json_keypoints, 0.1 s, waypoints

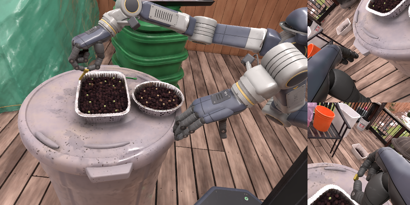R 729 -75 1004, 12 24 -96, 80 55 24, 2, tips 18 34 106, 18 57 108, 7 44 67, -10 42 60, -21 40 54. L 390 86 963, 0 0 -100, -100 0 0, 96, tips 15 12 123, 21 -106 124, 4 -106 125, -13 -107 122, -28 -104 102. Camera 529 478 1327, -2 -81 -59, -99 -5 11
{"right": {"points": [715.2, -103.9, 1119.3, 720.8, -80.9, 1001.1, 738.1, -69.0, 1006.2], "thumb": [17.6, 34.0, 106.3], "index": [18.5, 57.0, 107.8], "middle": [6.5, 44.1, 67.1], "ring": [-9.9, 41.7, 59.9], "little": [-21.1, 40.2, 54.0]}, "left": {"points": [390.7, 85.4, 1082.6, 332.4, 85.7, 962.7, 448.4, 85.7, 962.4], "thumb": [15.1, 12.0, 123.1], "index": [21.1, -105.7, 124.2], "middle": [4.0, -106.2, 125.3], "ring": [-12.5, -106.9, 121.5], "little": [-28.1, -104.4, 102.2]}}

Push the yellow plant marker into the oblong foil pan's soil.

{"right": {"points": [718.0, -123.1, 1119.1, 717.9, -92.8, 1002.6, 734.5, -82.5, 1006.9], "thumb": [17.7, 36.0, 105.2], "index": [18.6, 54.8, 107.0], "middle": [6.5, 44.3, 66.2], "ring": [-10.0, 41.9, 58.6], "little": [-20.7, 40.2, 54.0]}, "left": {"points": [390.6, 85.7, 1082.6, 332.4, 85.9, 962.7, 448.4, 85.9, 962.5]}}
